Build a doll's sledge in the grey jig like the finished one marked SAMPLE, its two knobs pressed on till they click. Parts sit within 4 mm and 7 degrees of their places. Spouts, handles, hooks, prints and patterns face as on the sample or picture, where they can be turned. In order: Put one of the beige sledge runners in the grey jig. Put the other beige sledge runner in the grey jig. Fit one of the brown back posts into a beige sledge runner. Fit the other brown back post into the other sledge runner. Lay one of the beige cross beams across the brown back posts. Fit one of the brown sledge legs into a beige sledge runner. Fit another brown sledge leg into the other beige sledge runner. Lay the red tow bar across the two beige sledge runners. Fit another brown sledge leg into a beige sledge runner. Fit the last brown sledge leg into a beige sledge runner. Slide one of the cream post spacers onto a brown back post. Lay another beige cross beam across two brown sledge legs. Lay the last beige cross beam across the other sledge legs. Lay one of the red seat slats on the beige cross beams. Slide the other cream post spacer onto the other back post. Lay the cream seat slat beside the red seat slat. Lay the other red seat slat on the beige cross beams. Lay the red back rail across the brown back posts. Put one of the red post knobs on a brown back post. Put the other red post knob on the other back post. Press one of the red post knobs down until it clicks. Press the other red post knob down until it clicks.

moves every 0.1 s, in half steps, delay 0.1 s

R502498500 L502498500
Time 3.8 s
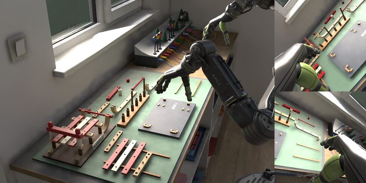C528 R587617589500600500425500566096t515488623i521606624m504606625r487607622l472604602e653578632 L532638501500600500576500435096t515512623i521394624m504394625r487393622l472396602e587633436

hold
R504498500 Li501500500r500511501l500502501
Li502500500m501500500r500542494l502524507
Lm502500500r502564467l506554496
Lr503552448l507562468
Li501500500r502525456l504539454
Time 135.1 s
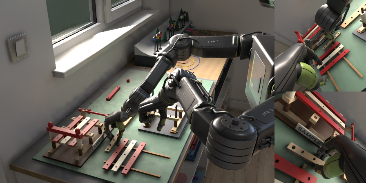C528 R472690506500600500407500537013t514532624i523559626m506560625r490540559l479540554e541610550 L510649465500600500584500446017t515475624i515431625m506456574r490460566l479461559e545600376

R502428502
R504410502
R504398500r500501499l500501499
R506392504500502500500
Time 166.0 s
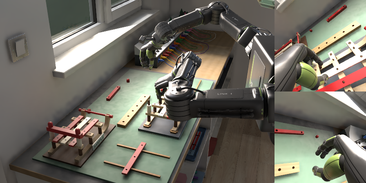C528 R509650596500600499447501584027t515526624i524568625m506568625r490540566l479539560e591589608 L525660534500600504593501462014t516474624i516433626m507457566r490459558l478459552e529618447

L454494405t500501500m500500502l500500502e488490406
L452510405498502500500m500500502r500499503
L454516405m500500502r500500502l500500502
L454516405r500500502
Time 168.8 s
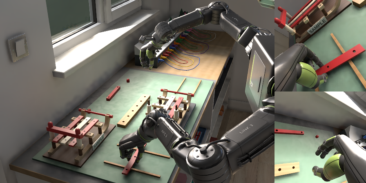C528 R509650596500600499447501584027t515526624i524568625m506568625r490540566l479539560e591589608 L491688471501600500592500462008t515471624i516440625m506456572r490460564l479461558e539628389

L502466498t501488497m500500497r500500497l501500497
L502448500i501510497m500500497
L500436500t501488497m500500497r500500497
L500434498m500500497r500500497l500500498e494464494
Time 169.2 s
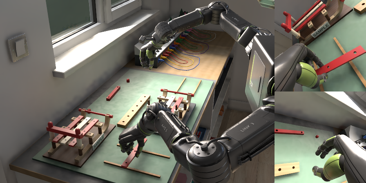C528 R509650596500600499447501584027t515526624i524568625m506568625r490540566l479539560e591589608 L491680471500600500592500462008t515470624i516440625m507456569r490460561l479461555e539626388

L502438498e494464496
L502452498m500500497r500499497l500499498
L502466500
L502482498m500500497l500499499
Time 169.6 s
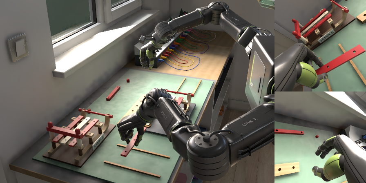C528 R509650596500600499447501584027t515526624i524568625m506568625r490540566l479539560e591589608 L491668471500600500592500462007t515470624i516440625m507456566r491459558l479460553e538619387

L502492498
Lm500499498r499499499l500499499
hold
L502498502
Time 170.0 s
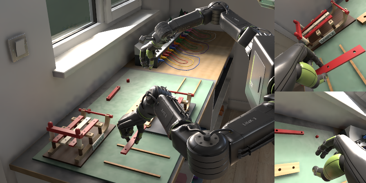C528 R509650596500600499447501585027t515526624i524568625m506568625r490540566l479539560e591589608 L491667471500600500592499462008t515470624i516440625m507455563r490459557l479459552e537618387

L508494516
L513488532r500498499l500499499
L521480552502500500500
L529476569
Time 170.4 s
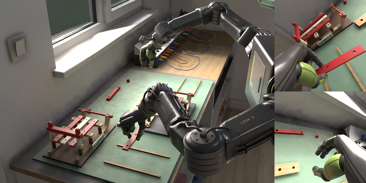C528 R509650596500600499447501585027t515526624i524568625m506568625r490540566l479539560e591589608 L493666476500600500592500462008t515470624i516440625m507455563r490457556l478458551e536618390

L532472581e469488567
L534470589502500500500e468484579
L536470591
L536470591
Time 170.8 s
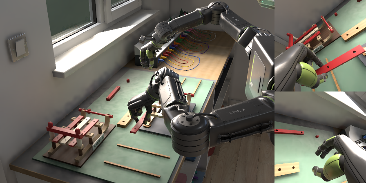C528 R509650596500600499447501585027t515526624i524568625m506568625r490540566l479539560e591589608 L500660494501600501592500462008t515470624i516440625m507455563r490457556l478458550e530616404

L536470589502500498500
L536470589
L536470589504500500500e494480588
L536470589
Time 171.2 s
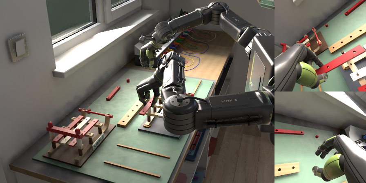C528 R509650596500600499447501585027t515526624i524568625m506568625r490540566l479539560e591589608 L509654515502600502592499462008t515470624i516440625m507455563r490457556l478458550e526614424

L536476589
Re498502500 L536488587502502500500e512478588
Re498494498 L532520575504502500500e515482572
L525550561e515510558
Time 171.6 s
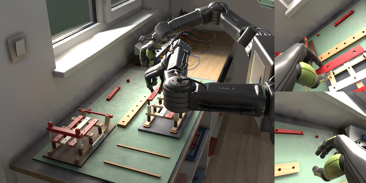C528 R509650596500600499447501585027t515526624i524568625m506568625r490540566l479539560e591589608 L516651534502600503592500461008t515470624i516440625m507455563r490457556l478458550e528609444

L513568534e511542534
L506570510e508550514
L502556500e506540506
L504536498
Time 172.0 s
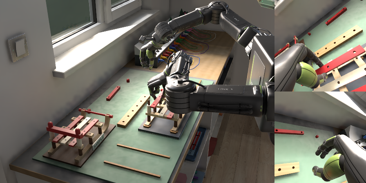C528 R509649596500600499447501585027t515526624i524568625m506568625r490540566l479539560e591588607 L519665541502600504592500461008t515470624i516440625m507455563r490457556l478458550e530615452

L504518498
hold
hold
hold
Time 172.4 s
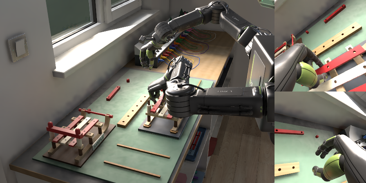C528 R509650596500600499447501585027t515526624i524568625m506568625r490540566l479539560e591588607 L519669541502600505592500461008t515470624i516440625m507455563r490457556l478458550e531618452

hold
hold
L502498496
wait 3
L500502498498498498500
L500506498
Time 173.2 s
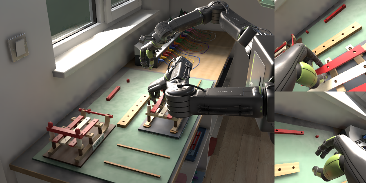C528 R509650596500600499447501585027t515526624i524568625m506568625r490540566l479539560e591588607 L519669541502600505592500461008t515470624i516440625m507455563r490457556l478458550e530618452

L502506498
L502506496
L502508496
L500508498
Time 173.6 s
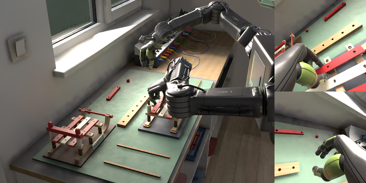C528 R509650596500600499447501585027t515526624i524568625m506568625r490540566l479539560e591588607 L519671541503600504592499462008t515470624i516440625m507455563r490457556l478458550e531619452

L500504498
L502500498
hold
hold
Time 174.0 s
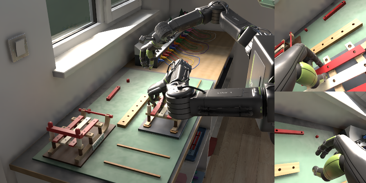C528 R509650596500600499447501584027t515526624i524568625m506568625r490540566l479539560e591588607 L519672541503600504592499462008t515470624i516440625m507455563r490457556l478458550e531620452

R498508514500496500500 L498498500t501494499i501505499
R493520534500490500500 L496498500t500501500i500501500
R487532554500486500500 L498498500t500502500i500498500
R483540568500482500500e518540514 L500494500t500503500i499495500
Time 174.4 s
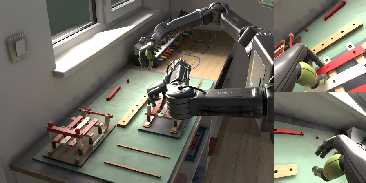C528 R507653601500600499442501582027t515526624i524568625m506568625r490540566l479539560e592590608 L519672541503600504592499462010t515472625i516439626m507455563r490457556l478458550e531620452

R482548578502478500500e520542514 L500480500t500502500
R482552586502476502500e510528508 L502460498
R480550586500476502500e502524504 L502436494i500498500m500500501r500501501l500500501
R480552586500476502500e488526500 L500418488i500498500m500501505r500502504l500502504
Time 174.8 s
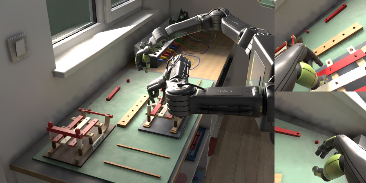C528 R503665620501600499429501571027t515526624i524568625m506568625r490540566l479539560e595597611 L519667541503600504592499462015t515474625i515435626m507455563r490457556l478458550e531618452

R480548578500478502500 L499412472500502500500m500501504r500501503l501503504e490452480
R483540568502482502500 L497418450500504500500t500502500i500497500m500501507r500502506l500501504
R487528550502486502500 L494442424500506500500m500500504r500501504l500500502e485444430
R491518532502490502500 L494470406498506500500m499499504r500500504l500500502e486458408
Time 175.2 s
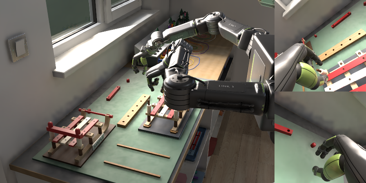C528 R500675637501600499420501559027t515526624i524568625m506568625r490540566l479539560e591601610 L517649534502600504592500460016t515475625i515432626m507456569r490459561l478460555e528608446

R498506514 L492486396498506500500m499500502r500500503e492484404
R500498502 L492496396498508500500m500500502l501500502
L492502396498508500500m500500502r500500502
L492502398498508502500m500500502r500500502l500500502
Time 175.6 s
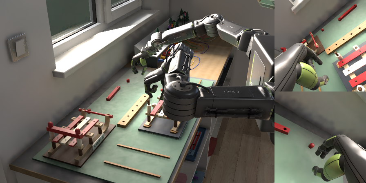C528 R499677640500600500418500557027t515526624i524568625m506568625r490540566l479539560e589604609 L515647511502600502589500455018t515476624i515430626m506456572r490459565l478460557e526603424

L492504398498508502500m500500502
L490502396496506500500r500501501e530500397
Re498500498 L490502396496506500500m500500501l501500501e536498401
L492500398498506502500e546504401
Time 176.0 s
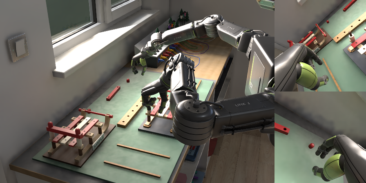C528 R499677640500600500418500557027t515526624i524568625m506568625r490540566l479539560e590605609 L512648488501600501587500450018t515476624i515430626m506456574r490460566l478460559e530605400

L492500408500506502500
L496506420498506500500
L495498442
L497500460498502500500
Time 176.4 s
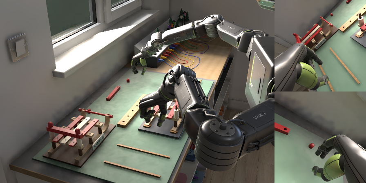C528 R499677640500600500418500557027t515526624i524568625m506568625r490540566l479539560e590605609 L510649469500600500584500446018t515476624i515430626m506456574r490460566l479460559e541606381

L500498478
L502498492
hold
hold
L500498498
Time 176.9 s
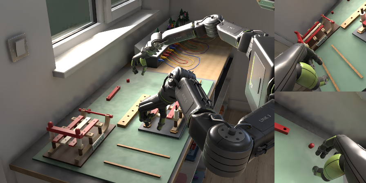C528 R499677640500600500418500557027t515526624i524568625m506568625r490540566l479539560e590605609 L510649466500600499584500446018t515476624i515430626m506456574r490460566l479460559e544607376

B500500501
B500500511
B500499528
B500498545
B500498555
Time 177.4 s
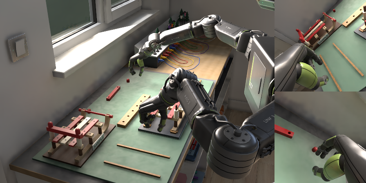C528 R493677635500600500416500554027t515526624i524568625m506568625r490540566l479539560e585605608 L510649462500600499586499449018t515476624i515430626m506456574r490460566l479460559e548607374

B500498558
B500498553
B500499541
B500500524
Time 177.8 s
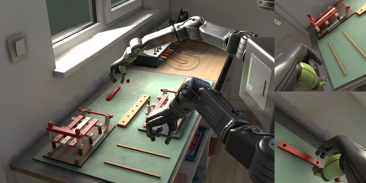C528 R468677612500600500408500538027t515526624i524568625m506568625r490540566l479539560e563605601 L515649444500600499594500465018t515476624i515430626m506456574r490460566l479460559e567607363

hold
hold
hold
hold
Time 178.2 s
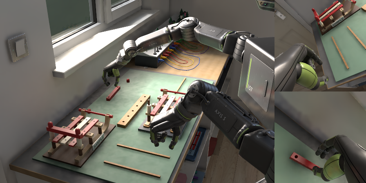C528 R463677605500600500406500535027t515526624i524568625m506568625r490540566l479539560e558605598 L517649439500600499595500469018t515476624i515430626m506456574r490460566l479460559e572607361

hold
R500512490
R500526484500498500500
R500532488
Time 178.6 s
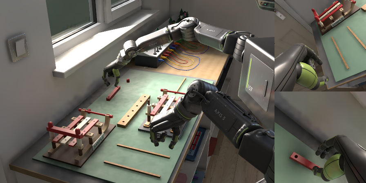C528 R463678605500600500406500535027t515526624i524568625m506568625r490540566l479539560e558605598 L517649439500600499595500468018t515476624i515430626m506456574r490460566l479460559e572607361

R500528496
R502514498
R502502498
hold
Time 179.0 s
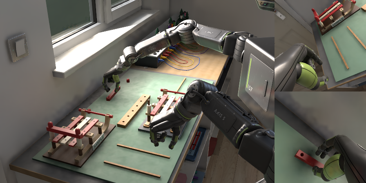C528 R463685603500600500406500534027t515526624i524568625m506568625r490540566l479539560e556607597 L517649439500600499595499469018t515476624i515430626m506456574r490460566l479460559e572607361

hold
R502508498
R502518500t500505500i500495500m500495500
R502522500
